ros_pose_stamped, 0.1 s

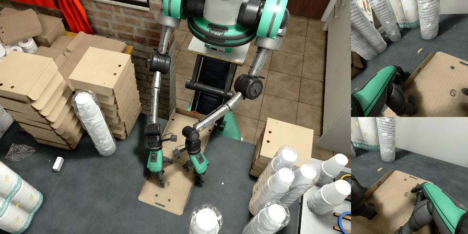R 628 -37 12, 0 43 -90, 100 2 1, 75, tips 17 -16 121, 15 104 124, 6 44 74, -10 40 66, -21 39 60. L 598 69 12, 21 -24 -95, -40 -91 14, 24, tips 16 -20 106, 16 -75 108, 6 -44 74, -10 -40 66, -21 -39 60. Base. Camera 1053 185 1192, -51 -21 -83, -35 94 -2
right_pose: {position: {x: 0.6283, y: -0.0372, z: 0.0116}, orientation: {x: -0.682, y: -0.698, z: -0.156, w: 0.152}}
right_gripper: {position: 0.0748}
right_thumb: {thumb_x: 0.0168, thumb_y: -0.0160, thumb_z: 0.1211}
right_index: {index_x: 0.0152, index_y: 0.1041, index_z: 0.1241}
right_middle: {middle_x: 0.0062, middle_y: 0.0436, middle_z: 0.0742}
right_ring: {ring_x: -0.0098, ring_y: 0.0401, ring_z: 0.0663}
right_little: {little_x: -0.0212, little_y: 0.0389, little_z: 0.0597}
left_pose: {position: {x: 0.5976, y: 0.0690, z: 0.0121}, orientation: {x: 0.968, y: -0.195, z: 0.129, w: 0.096}}
left_gripper: {position: 0.0244}
left_thumb: {thumb_x: 0.0160, thumb_y: -0.0199, thumb_z: 0.1064}
left_index: {index_x: 0.0163, index_y: -0.0749, index_z: 0.1076}
left_middle: {middle_x: 0.0063, middle_y: -0.0437, middle_z: 0.0739}
left_ring: {ring_x: -0.0098, ring_y: -0.0404, ring_z: 0.0660}
left_little: {little_x: -0.0213, little_y: -0.0390, little_z: 0.0596}
base: {forward: 0.0000, left: 0.0000, turn_left: 0.000}

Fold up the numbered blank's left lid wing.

right_pose: {position: {x: 0.6230, y: -0.0371, z: -0.0096}, orientation: {x: -0.685, y: -0.696, z: -0.148, w: 0.155}}
right_gripper: {position: 0.0599}
right_thumb: {thumb_x: 0.0121, thumb_y: -0.0067, thumb_z: 0.1230}
right_index: {index_x: 0.0132, index_y: 0.0907, index_z: 0.1270}
right_middle: {middle_x: 0.0062, middle_y: 0.0435, middle_z: 0.0741}
right_ring: {ring_x: -0.0099, ring_y: 0.0405, ring_z: 0.0658}
right_little: {little_x: -0.0208, little_y: 0.0390, little_z: 0.0593}
left_pose: {position: {x: 0.6000, y: 0.0626, z: 0.0125}, orientation: {x: 0.961, y: -0.186, z: 0.135, w: 0.153}}
left_gripper: {position: 0.0237}
left_thumb: {thumb_x: 0.0159, thumb_y: -0.0198, thumb_z: 0.1063}
left_index: {index_x: 0.0168, index_y: -0.0733, index_z: 0.1079}
left_middle: {middle_x: 0.0063, middle_y: -0.0436, middle_z: 0.0734}
left_ring: {ring_x: -0.0099, ring_y: -0.0406, ring_z: 0.0661}
left_little: {little_x: -0.0209, little_y: -0.0390, little_z: 0.0603}
base: {forward: 0.0001, left: 0.0000, turn_left: 0.000}
